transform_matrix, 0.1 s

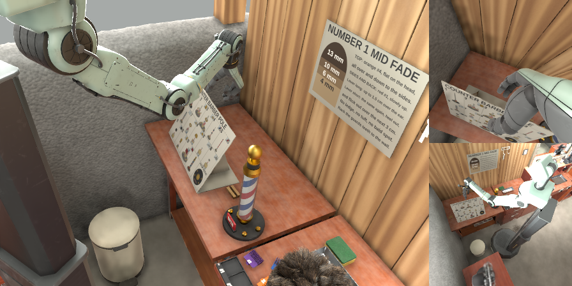R 751 8 1087, -21 50 -84, 67 -55 -50, 69, tips 20 12 148, 31 100 150, 8 100 150, -13 49 79. Base. Camera -323 -575 1836, 68 37 -64, 51 -86 5
matrix: 0.711 0.670 -0.213 0.751 0.669 -0.550 0.501 0.008 0.219 -0.498 -0.839 1.087; gripper: 0.069; thumb: 0.020 0.012 0.148; index: 0.031 0.100 0.150; middle: 0.008 0.100 0.150; ring: -0.013 0.049 0.079
base: 0.000 0.000 0.000

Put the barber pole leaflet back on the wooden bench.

matrix: 0.710 0.670 -0.216 0.732 0.670 -0.548 0.501 0.008 0.217 -0.501 -0.838 1.109; gripper: 0.075; thumb: 0.020 0.009 0.148; index: 0.031 0.103 0.150; middle: 0.008 0.103 0.150
